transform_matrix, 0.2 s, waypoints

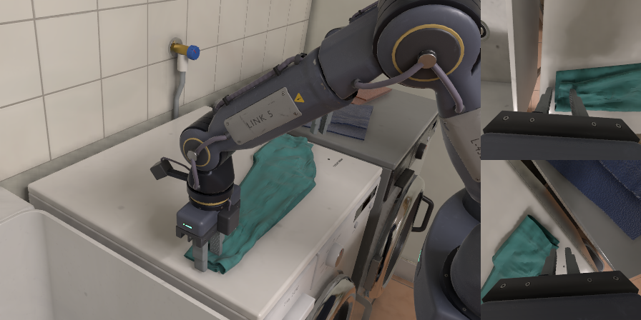R 506 -215 53, 4 6 -100, -58 -81 -7, 16. L 478 321 19, 1 -9 -100, 0 -100 9, 34. Base. Camera 174 824 525, 41 -78 -48, -86 -51 10
right matrix: 0.810 -0.585 0.041 0.506 -0.586 -0.808 0.060 -0.215 -0.002 -0.073 -0.997 0.053; gripper: 0.016
left matrix: 1.000 0.001 0.008 0.478 0.002 -0.996 -0.094 0.321 0.008 0.094 -0.996 0.019; gripper: 0.034
base: 0.000 0.000 0.000

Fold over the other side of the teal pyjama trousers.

right matrix: 0.929 -0.369 0.028 0.521 -0.370 -0.926 0.077 -0.212 -0.003 -0.082 -0.997 0.068
left matrix: 1.000 0.001 0.006 0.478 0.002 -0.994 -0.106 0.322 0.006 0.106 -0.994 0.018
